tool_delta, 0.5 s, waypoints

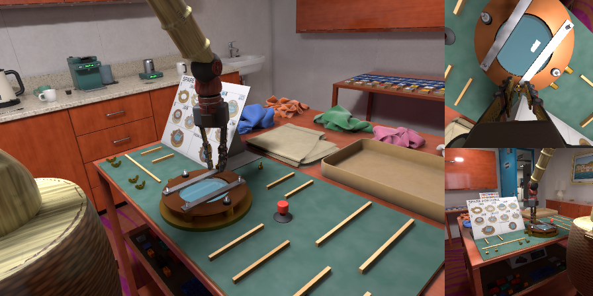R -49 394 803, 0 100 0, -97 1 23, 25. Base. Camera 487, -3 40 92, 100 8 0

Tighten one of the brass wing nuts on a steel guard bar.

R521501496500500500475 B501500500
